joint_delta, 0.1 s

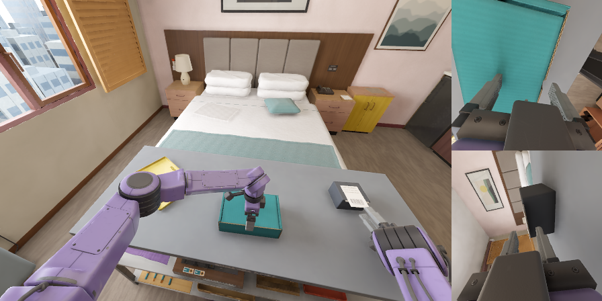R joints 78 13 -39 66 -51 108 98, 610 -490 900, 96 26 -9, -9 -1 -100, 36. L joints 81 11 82 75 58 95 130, 507 -15 913, -4 0 -100, -100 -5 4, 92. Torso joints 828. Base. Camera 133 15 1554, 76 14 -64, 18 -98 0

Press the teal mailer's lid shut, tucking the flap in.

R500501501496502494503500 L513501503501510516489500 B500500500
